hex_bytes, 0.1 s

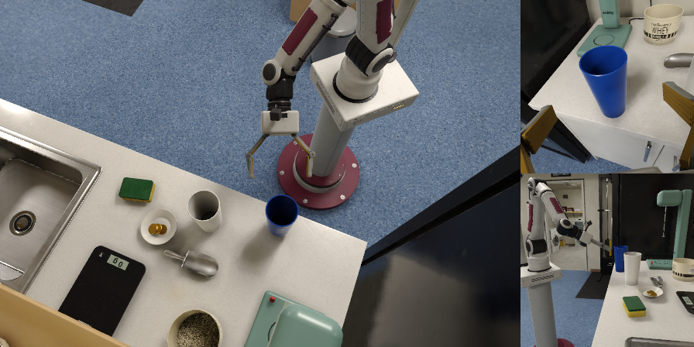R 57 906 364, 2 47 -88, -100 -3 -4, 144. Camera 1064, 0 92 38, 100 0 0

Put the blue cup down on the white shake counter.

8037FF7FA7FB7F7800000
